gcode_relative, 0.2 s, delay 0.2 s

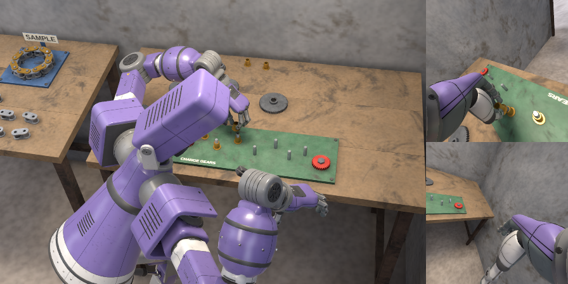R 320 -364 307, 0 0 -100, 100 0 0, 96, tips 15 -12 123, 21 106 124, 4 106 125, -13 107 122. L 443 156 93, 0 0 -100, -48 88 0, 11, tips 15 -35 123, 23 -61 125, 6 -60 125, -10 -43 56. Base. Camera -134 -956 1390, 27 61 -74, 88 -47 -6

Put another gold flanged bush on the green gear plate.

T2 G91 G1 X6.7 Y-29.0 Z-3.9 A0.0 B0.0 C0.0 S0.0
T2 M100 (thumb) 0.2 -3.7 -1.4
T2 M100 (index) -0.1 1.5 -1.0
T2 M100 (middle) -0.4 1.1 -1.0
